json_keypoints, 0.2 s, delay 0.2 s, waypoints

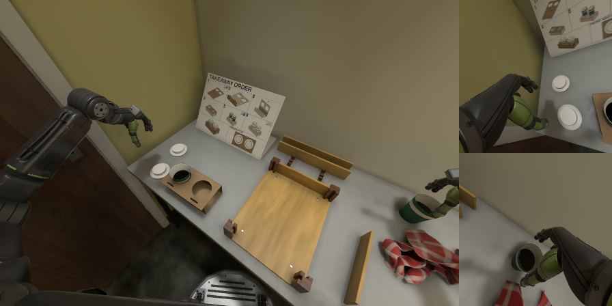R 395 -622 923, 0 0 -100, 85 -52 0, 94, tips 15 -8 124, 24 101 125, 6 102 125, -10 40 66, -21 39 59. L 552 369 990, 0 0 -100, -100 3 0, 73, tips 15 -3 125, 23 -91 126, 6 -91 126, -10 -40 66, -21 -39 60. Base. Camera 101 5 1411, 68 5 -74, 8 -100 0
{"right": {"points": [395.9, -622.0, 1043.4, 346.8, -592.0, 923.7, 444.0, -651.5, 923.1], "thumb": [14.9, -7.6, 124.1], "index": [24.0, 100.9, 125.0], "middle": [6.2, 101.8, 125.4], "ring": [-10.0, 40.4, 66.1], "little": [-21.0, 39.1, 59.5]}, "left": {"points": [553.0, 369.7, 1109.9, 506.2, 370.6, 990.1, 598.7, 368.3, 989.7], "thumb": [15.0, -3.4, 124.7], "index": [23.5, -91.1, 125.7], "middle": [6.2, -90.7, 125.5], "ring": [-9.9, -40.1, 65.8], "little": [-21.4, -39.2, 59.6]}, "base": [0.0, 0.0, 0.000]}

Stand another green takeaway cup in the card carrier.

{"right": {"points": [401.7, -636.1, 1015.3, 359.0, -610.2, 895.6, 443.1, -661.6, 895.1], "thumb": [14.9, 2.4, 124.1], "index": [24.0, 90.9, 125.0], "middle": [6.2, 92.8, 125.4], "ring": [-10.1, 40.2, 65.4], "little": [-20.7, 39.1, 58.7]}, "left": {"points": [552.6, 369.3, 1109.8, 506.3, 370.6, 989.8, 599.2, 367.8, 989.9], "thumb": [15.1, -3.1, 124.6], "index": [23.4, -91.1, 125.2], "middle": [6.2, -90.8, 125.7], "ring": [-9.6, -40.2, 66.2], "little": [-21.4, -39.2, 58.8]}, "base": [-0.1, 0.2, 0.000]}
